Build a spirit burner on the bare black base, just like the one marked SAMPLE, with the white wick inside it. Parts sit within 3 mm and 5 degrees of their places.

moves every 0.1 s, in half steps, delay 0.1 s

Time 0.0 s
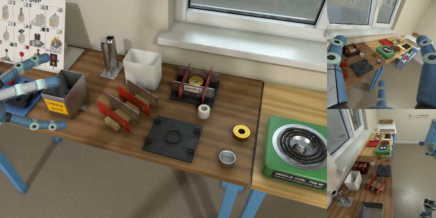C547 R442594355591512540537522410142t500418647i571541647m429541647e388530262

hold
B504499500
B513497500
B525494500
B537491500
B548488500
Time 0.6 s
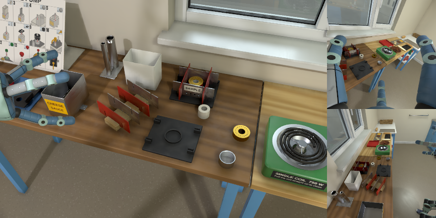C547 R450594360591512540537522410142t500418647i571541647m429541647e396530268

B556486500
B560485500
B561485500
B559485500
B554487500
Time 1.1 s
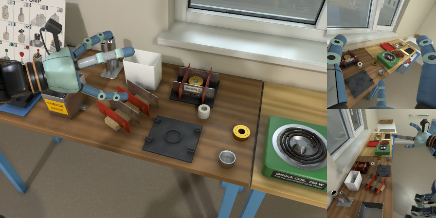C547 R478594379591513540537522410142t500418647i571541647m429541647e424530286

B547489500
B539490500
B528493500
B516496500
hold
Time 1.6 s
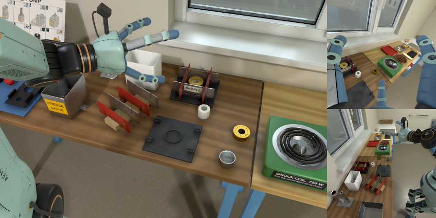C547 R495594390591513540537522410142t500418647i571541647m429541647e440530297

hold
hold
hold
hold
hold
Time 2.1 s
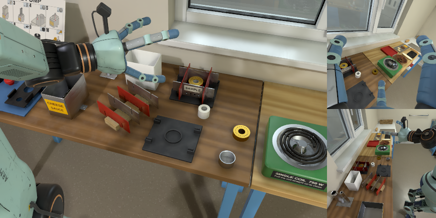C547 R494594389591512540537522410142t500418647i571541647m429541647e440530297

hold
R510516498496508510500t500504500i496498500m504498500
R520534495491518520500t500512500i490494500m510494500
R524542495489522526500i490494500m510494500
R524544495491524528500t500510499i491495499m509495499
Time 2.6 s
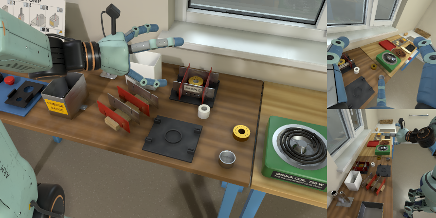C547 R498600388592526529524521405127t500428647i562536647m438536647e440530301

R524544493493524528500t500506500i491495500m509495500
R526544493493524530500t500505500i490495500m510495500
R526544493495524530500t500505500i490494500m510494500
R524544493497524530500t500507500i490494500m510494500
R522544493499524530500t500508500i490494500m510494500
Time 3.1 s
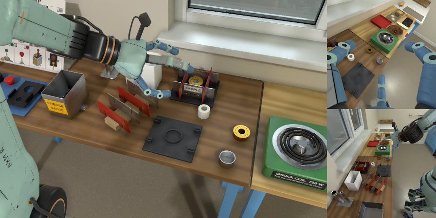C547 R505613385585552507496520402100t500438647i548528647m452528647e440530311

R522542493501524530500t500508500i490494500m510494500
R522540495503524528500t500508500i490494500m510494500
R524540495505524528500t500508500i496498500m504498500
R524540495507524528500t500509500i496497500m504497500
R522540495507526528500t500510500i497498500m503498500
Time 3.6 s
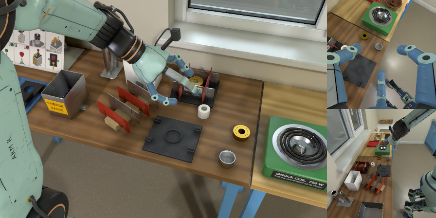C547 R511625383568573491468518407075t500451647i537522647m463522647e443532320

R522540495509526526500t500503500i495497499m505497499
R524540495513526526500t500513497i480489494m520489494
R524538495515526524500t500504499i495497499m505497499
R524536497515526522500t500517497i484491495m516491495
R524538497515528520500t500498502i510506503m490506503
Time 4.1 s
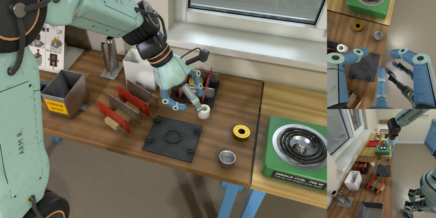C547 R517637382546588486442518421046t500464645i525514644m475514644e449534328

R524538497517528520500
R526536499519528517500t500493502
R528536497518528515500
R528536499520528513500
R528538499520530511500
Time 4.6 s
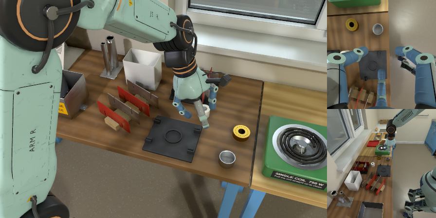C547 R523647381529595492420519443063t500461647i534520647m466520647e457538333

R528540497520530511500
R528540497522530509500
R530540497522530507500
R530542497520532505500
R532546497520532503500
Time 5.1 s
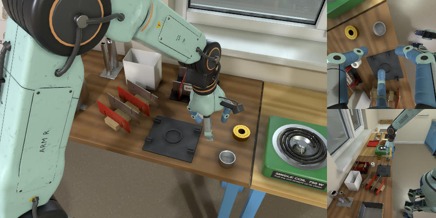C547 R531659381520598504406520473063t500461647i534520647m466520647e466542336

R532546497520532501500
R532548495520532499500
R532550493520532497500
R534550493518534497500
R532550493518532495500
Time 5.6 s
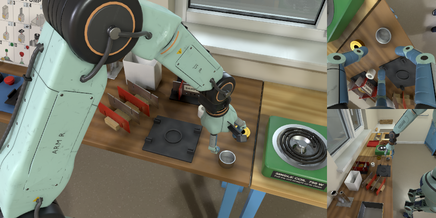C547 R540672379523596515403522507063t500461647i534520647m466520647e476547339

R528542495514526496500
R520532495510520496500
R510516498506512498500
R502504498
hold
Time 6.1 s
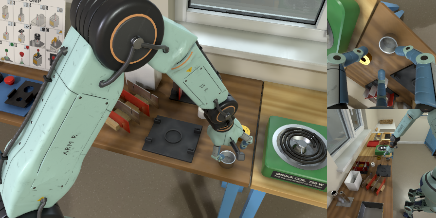C547 R545679378528594519406523524063t500461647i534520647m466520647e480551340

hold
R502520498496500506500
R504540494490498512500
R506550494488498514500
R504548496490500512500
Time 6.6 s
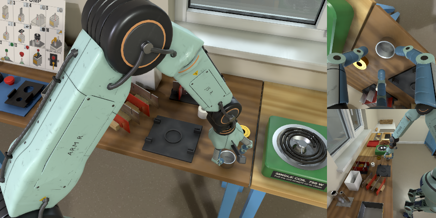C547 R545686377521597514404518522063t500461647i534520647m466520647e485556343

R502540498494500508500
R500530498
R500518498
R500506500
hold
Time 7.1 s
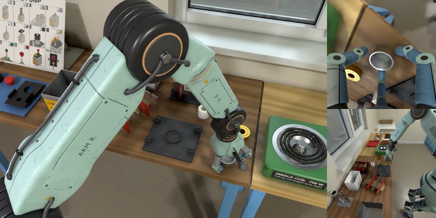C547 R545693377517598511404515522063t500461647i534520647m466520647e489561345

hold
Rt500506500i495497500m505497500
hold
Rt500506500
Rt500506500i495497500m505497500
Rt500506500i495497500m505497500
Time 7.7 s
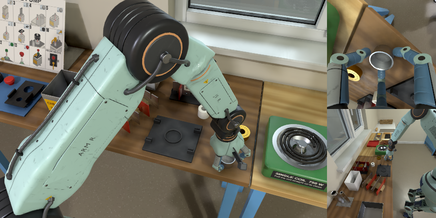C547 R545693377517598511404515522050t500468647i529517647m471517647e489561345

Rt500506500i495497500m505497500
Rt500503499i497498499m503498499
Rt500508497i490494496m510494496
Rt500513495i484491493m516491493
Rt500515494i483490492m517490492
R498492502500502500500t500514495i483490493m517490493
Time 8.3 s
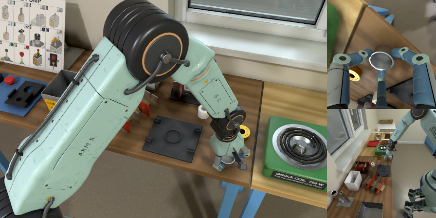C547 R545693377517598511404515522045t500471647i527515646m474516646e489561345

R492476504502506500500
R478464513504512500500
R459458523506520500500
R441460534508526500500
R427468542510530500500
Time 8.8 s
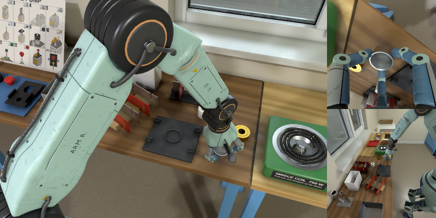C547 R537684382520597513408514537044t500471647i527515646m474516646e481553344

R421480546510530502500
R419492548506532506500
R423500546498532508500
R425506546492532506500
R429514544490530502500
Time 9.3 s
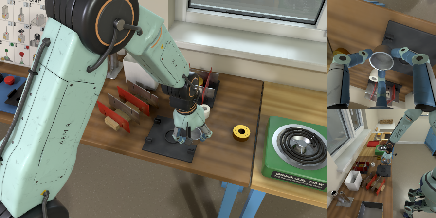C547 R518682394520597510420510560044t500471647i527515646m474516646e471550348

R437520538490528500500
R451520531492522500500i483491493m516489493
R465516521496516500500
R478510513498510500500
R490504504
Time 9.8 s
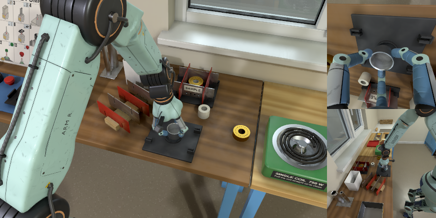C547 R504687402521598499435515574044t500471647i526516646m473516646e466554359

hold
hold
hold
R502506502500500504500
R502514504
R502516502500500502500
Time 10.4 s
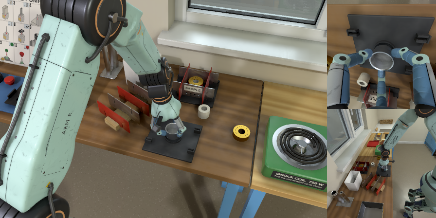C547 R504688403520598499435514575044t500471647i526516646m473516646e466555360

R500514502
R500512500
R500510500
R500506500
hold
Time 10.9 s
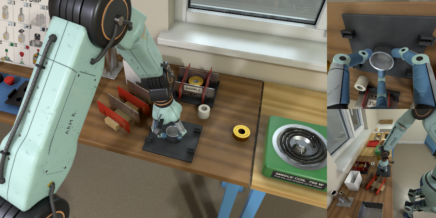C547 R504691403519598499435514575044t500471647i526516646m473516646e467557361

hold
Rt500507498i492495497m508494497
Rt500501500i500500501m501500500
Rt500498500i502501500m498501500
Rt500496500i503502500m497502500
Rt500496500i504502500m497502500
hold
Ri504502500m499500500
Rt500498500i501501500
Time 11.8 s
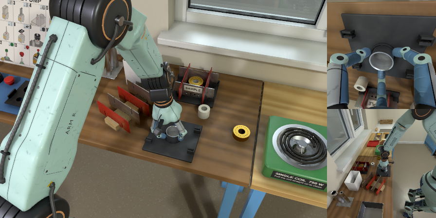C547 R504691403519598499435514575054t500466647i531518647m469518647e467557361

hold
hold
hold
R500478500502502500500
R504456504504504500500
R516454516512512502500
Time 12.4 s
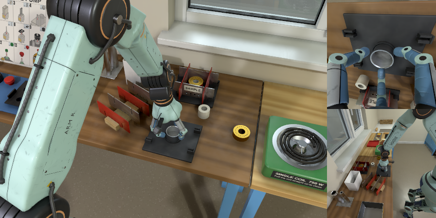C547 R504686403519598500436513576056t500464647i531518646m469518647e466554358

R531464527520522501500
R541472535524524501500
R541480537526524501500
R543488537526524501500
R547492543526524501500
